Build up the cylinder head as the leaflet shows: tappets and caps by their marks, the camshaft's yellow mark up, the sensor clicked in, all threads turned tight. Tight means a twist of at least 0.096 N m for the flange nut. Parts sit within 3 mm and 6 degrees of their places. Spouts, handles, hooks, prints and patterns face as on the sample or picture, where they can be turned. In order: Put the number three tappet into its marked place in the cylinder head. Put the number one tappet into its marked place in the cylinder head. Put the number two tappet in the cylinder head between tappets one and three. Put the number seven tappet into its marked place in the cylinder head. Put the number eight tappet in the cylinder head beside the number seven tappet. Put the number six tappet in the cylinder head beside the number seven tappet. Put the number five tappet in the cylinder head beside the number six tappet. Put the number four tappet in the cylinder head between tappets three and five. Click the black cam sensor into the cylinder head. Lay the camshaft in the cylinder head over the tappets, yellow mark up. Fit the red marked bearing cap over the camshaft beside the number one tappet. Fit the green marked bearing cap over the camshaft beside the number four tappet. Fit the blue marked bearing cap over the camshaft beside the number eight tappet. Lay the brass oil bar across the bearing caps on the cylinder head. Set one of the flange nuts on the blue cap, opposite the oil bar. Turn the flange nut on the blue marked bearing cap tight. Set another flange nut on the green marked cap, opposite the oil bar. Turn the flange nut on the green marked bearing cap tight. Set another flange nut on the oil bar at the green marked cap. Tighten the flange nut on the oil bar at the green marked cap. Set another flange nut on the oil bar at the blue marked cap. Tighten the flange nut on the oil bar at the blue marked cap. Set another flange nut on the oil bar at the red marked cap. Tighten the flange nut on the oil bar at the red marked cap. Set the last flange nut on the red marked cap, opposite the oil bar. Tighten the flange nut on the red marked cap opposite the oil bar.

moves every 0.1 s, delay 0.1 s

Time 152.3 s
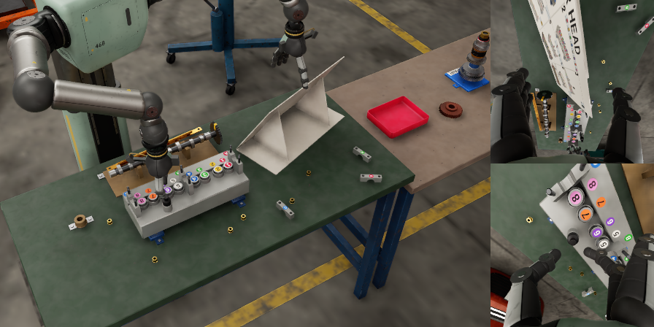C545 R436811532500600500501500600036t500473645i523599632m500526646r477602629e367709521 L537775628500600500552500415126t500576645i523426647m500426647r477426647e499684693

R498501501t500497501i500503498m500502501r500499501
Rt500486504i500496503m500514504r500492506
Rt500472505i500485510m500531504r500482513
Rt500461501i500477514m500537501r500476515
Rt500465497i500479511m500534496r500479511
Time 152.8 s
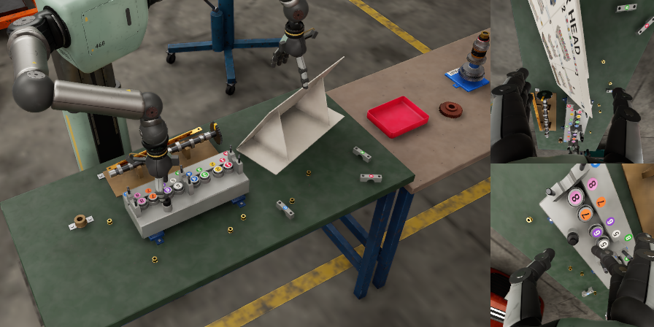C545 R436811532500600500501500600072t500456650i523592638m500546651r477592638e367709521 L537775628500600500552500415126t500576645i523426647m500426647r477426647e499684693

Rm500522496
Rt500485496m500511497r500494503
Rr500498501
Ri500499501
R498495502t500502499i500495501m500497500r500495500
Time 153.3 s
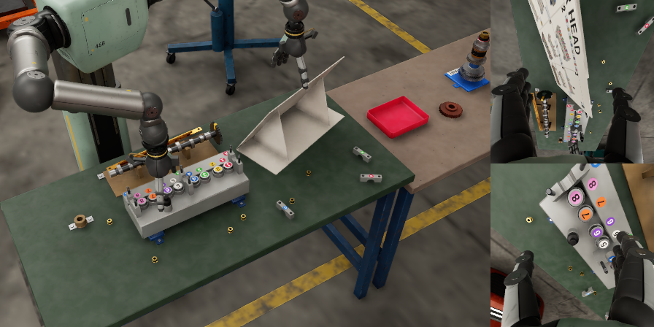C545 R436811532500600500501500600126t500425646i523575646m500574647r477575646e367709521 L537775628500600500552500415126t500576645i523426647m500426647r477426647e499684693

R498487505t500507500i500492501m500493500r500492500
R497482517500499500500t500510500i500489500m500491500r500490500
R496482535500497500500t500510500i500489500m500490500r500490500
R496485550500494500500t500509499i500490499m500490499r500490499
R496492560500490500500t500507499i500490499m500490499r500489499
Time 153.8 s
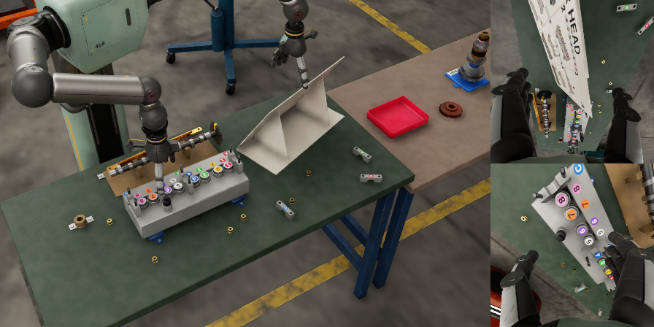C545 R436803543500600500498500600109t500436646i523561647m500562647r477562647e367705522 L537775628500600500552500415126t500576645i523426647m500426647r477426647e499684693

R496500563500488500500t500506500i500490500m500490500r500489500e536498516
R496508564501486500500t500506499i500489500m500490500r500489500e540500519
R496515561501485500500t500507499i500489500m500489500r500489500e544509522
R496522560501485500500t500508500i500488500m500488500r500489500e547515526
R497527557500486500500t500509500i500488500m500488500r500488500e548520529
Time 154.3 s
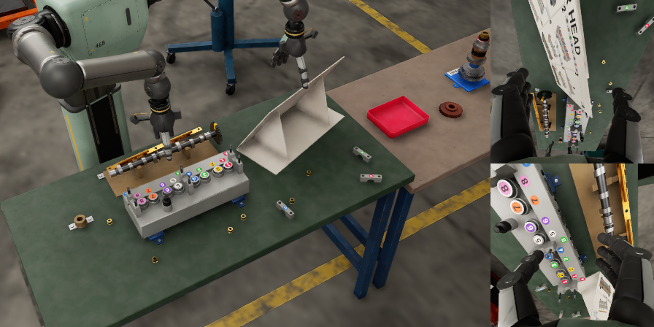C545 R435807577500600500474500596084t500445645i523545646m500546647r477545646e382705529 L537775628500600500552500415126t500576645i523426647m500426647r477426647e499684693

R496532556500486500500t500510500i500495500m500495500r500495500e546525530
R496535551501488499500t500510500i500495500m500495500r500495500e541528532
R497538543501490499500t500510500m500496500
R497534529500493500500t500510500
R497526515t500508499i500493499m500494499r500494499
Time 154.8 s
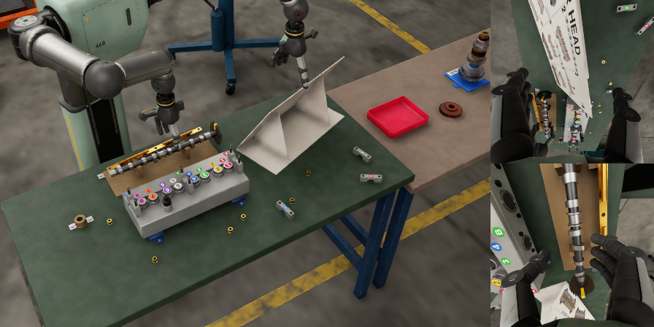C545 R435825604500600500452500588061t500457645i523536647m500536647r477536646e404717544 L537775628500600500552500415126t500576645i523426647m500426647r477426647e499684692

R497517505501499500500t500501500i500499500m500499500r500499500
R498509500t500501500
Rt500501500
R498501500500500499500
R498500501
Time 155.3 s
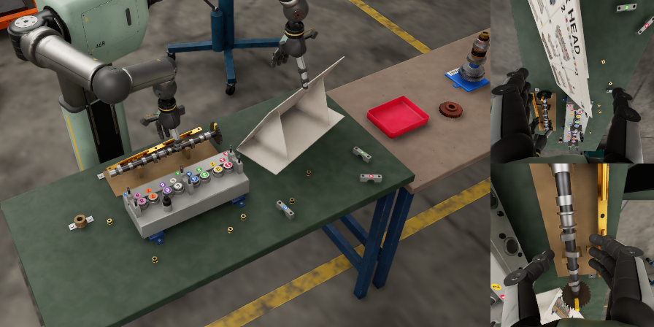C545 R435832606500600501451499587055t500462645i523534647m500534647r477534646e407724547 L537775628500600500552500415126t500576645i523426647m500426647r477426647e499684692

hold
hold
hold
R499506499500499500500
R500512498
R500516498
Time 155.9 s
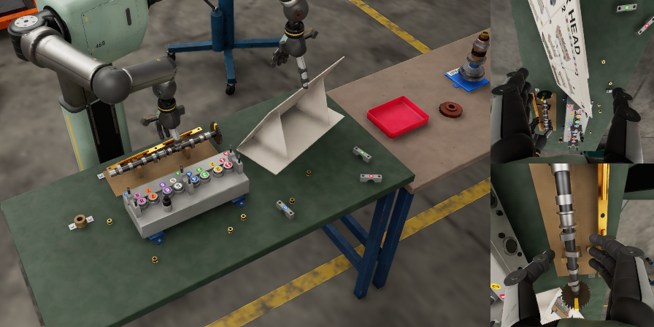C545 R435833606500600500450500587054t500463645i523535647m500535647r477535646e407725547 L537775628500600500552500415126t500576645i523426647m500426647r477426647e499684692

R499518498499499500500
R499517499
R499514500
R498508500
hold
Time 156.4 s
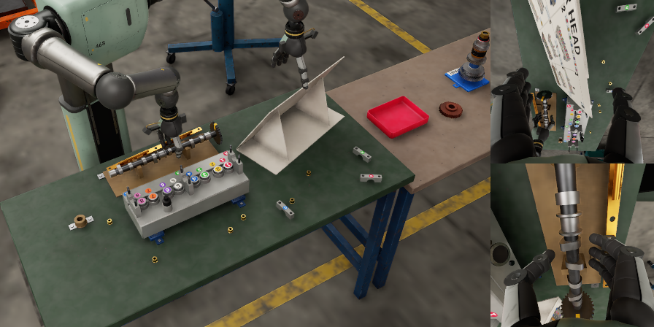C545 R436841605500600500449500586054t500463645i523535647m500535647r477535646e408731548 L537775628500600500552500415126t500576645i523426647m500426647r477426647e499684692

hold
hold
Rt500503500i500497500m500496500r500497500
Rt500505500i500495500m500495500r500495500
Rm500495500
Rt500505500i500495500m500495500r500495500
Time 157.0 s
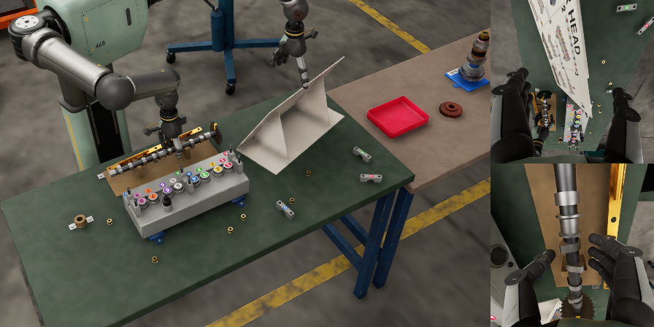C545 R436842605500600500449500586050t500465645i523533647m500532647r477533646e408731548 L537775628500600500552500415126t500576645i523426647m500426647r477426647e499684692

Rt500505500i500495500m500495500r500495500
Rt500505500i500495500m500495500r500495500
Rt500505500i500495500m500495500r500495500
Rt500505500i500495500m500495500r500496500
Rt500505500i500495500m500495500r500496500
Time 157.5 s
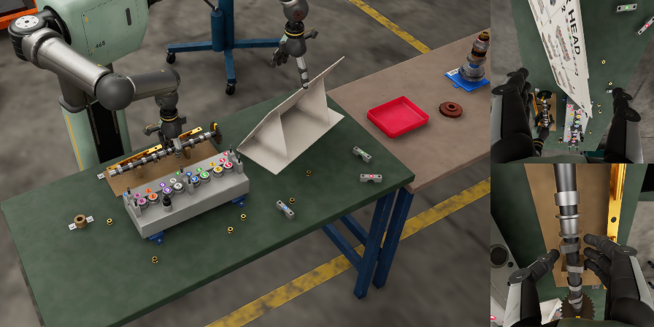C545 R436842605500600500449500586037t500471645i523526647m500525647r477526646e408731548 L537775628500600500552500415126t500576645i523426647m500426647r477426647e499684692

Rt500505500i500495500m500495500r500496500
Rt500505500i500495500m500495500r500496500
Rt500505500i500499500m500495500r500496500
Rt500505500i500501500m500495500r500501500
Rt500505500m500495500
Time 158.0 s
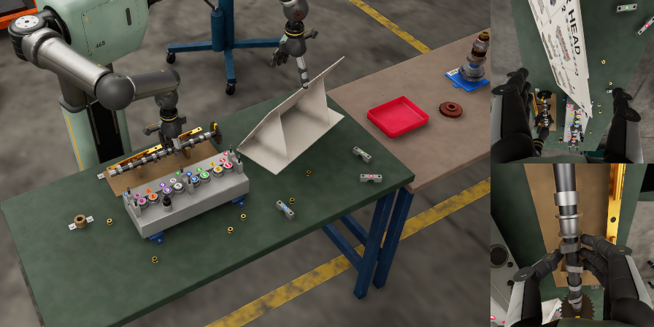C545 R435842605500600500449500586023t500478645i523521647m500518647r477521647e408731548 L537775628500600500552500415126t500576645i523426647m500426647r477426647e499684692

Rt500505500m500499500
Rt500506498i500496499m500495498r500496499
Rt500520491i500487496m500487495r500488497
Rt500531481i500480492m500478490r500480493
Rt500535478i500478491m500476489r500479492
Rr500479492
hold
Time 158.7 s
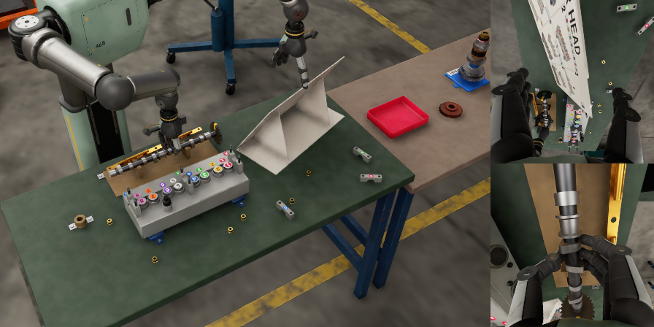C545 R435842605500600500449500586015t500484644i523520646m500516646r477520646e408731548 L537775628500600500552500415126t500576645i523426647m500426647r477426647e499684692

Rm500476490
hold
hold
R499499500
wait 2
R500492500
R500484499
R502472495m500477490
R504462490e496472494
R508451484e493462492
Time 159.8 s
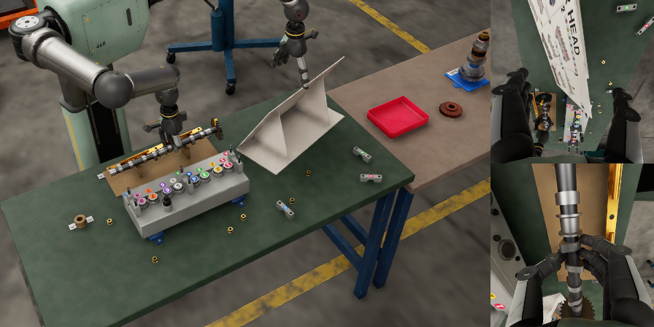C545 R437835604500600500449500586015t500483644i523520647m500516647r477520646e407728547 L538775628500600500552500415126t500576645i523426647m500426647r477426647e499684692

R511451479500500500500
R515456473
R516463470
R518466467
R518469466
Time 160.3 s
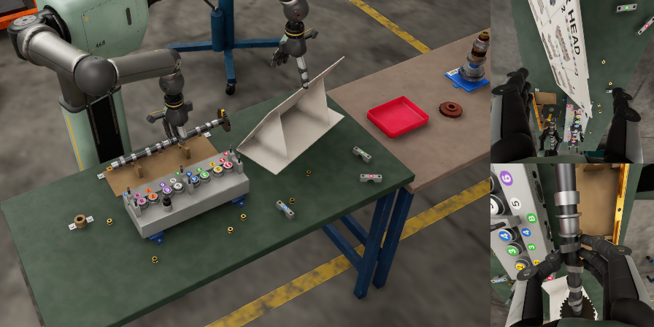C545 R445814590500600501449499586015t500483644i523520647m500516647r477520646e399711540 L537775628500600500552500415126t500576645i523426647m500426647r477426647e499684693

R519476463
R520483462500501500500e501492504
R521492461e504497505
R520501463500500500500e509504507
R515510470e514511509
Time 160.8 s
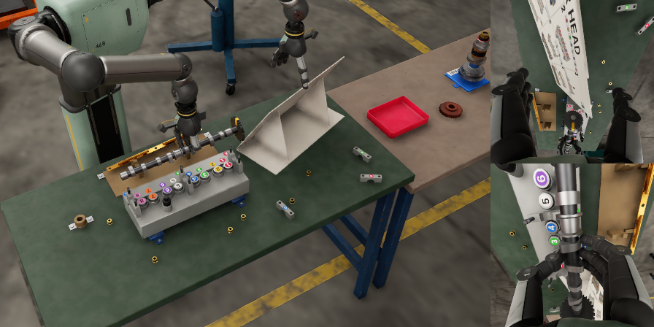C545 R456807570499600501450498587015t500483644i523520647m500516647r477520646e394705537 L537775628500600500552500415126t500576645i523426647m500426647r477426647e499684693

R510517479e516515510
R504516490e515514510
R499510497e513512509
R498502501e511505509
R497498501e511504509
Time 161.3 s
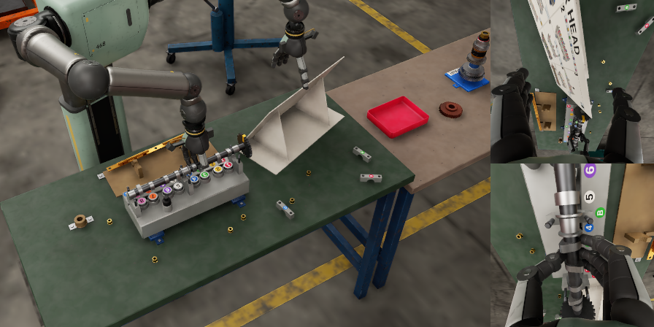C545 R461817561499600502450498586015t500483644i523520647m500516647r477520646e396711537 L537775628500600500552500415126t500576645i523426647m500426647r477426647e499684693

Re511503509
Re510501509
hold
hold
hold
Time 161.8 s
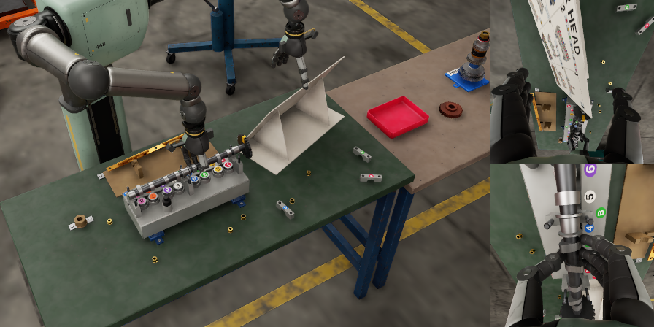C545 R461817561499600501450499587015t500483644i523520647m500516647r477520646e396712537 L537775628500600500552500415126t500576645i523426647m500426647r477426647e499684693

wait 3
R496495500
hold
R497495501
hold
hold
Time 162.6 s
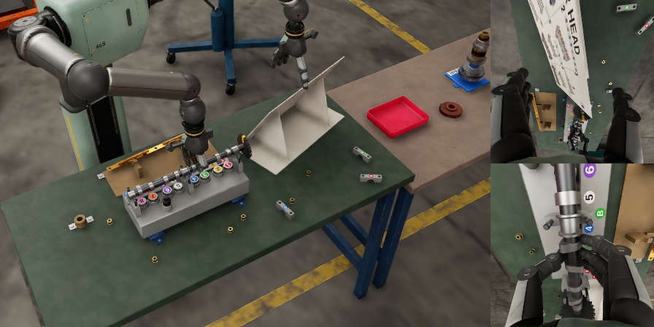C545 R461817562500600501450499587015t500483644i523520647m500516647r477520646e396712537 L537775628500600500552500415126t500576645i523426647m500426647r477426647e499684693

R497495500
hold
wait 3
R498496500499500502500
R498497499498499504500
R498498499
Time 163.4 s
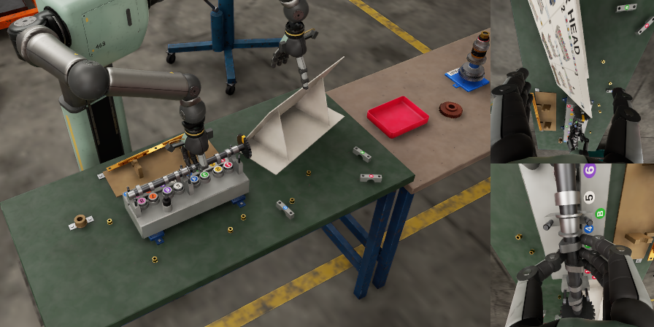C545 R461817561499600501450498587015t500483644i523520647m500516647r477520646e396712537 L537775628500600500552500415126t500576645i523426647m500426647r477426647e499684693

R498498500499500501500
R497500500
R497502501
R497503501
R498503500
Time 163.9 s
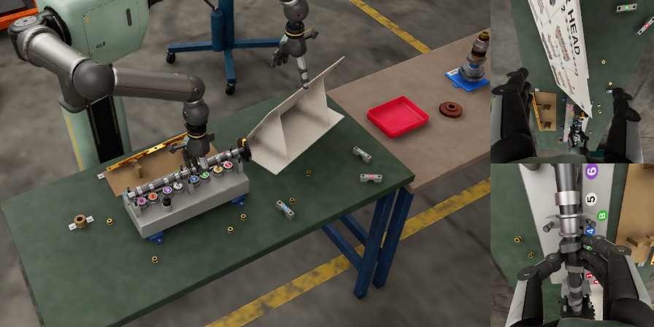C545 R461820561496600500450498586015t500483644i523520647m500516647r477520646e398713539 L537775628500600500552500415126t500576645i523426647m500426647r477426647e499684693

R498502500
R497501501
R497499501
hold
R498495500
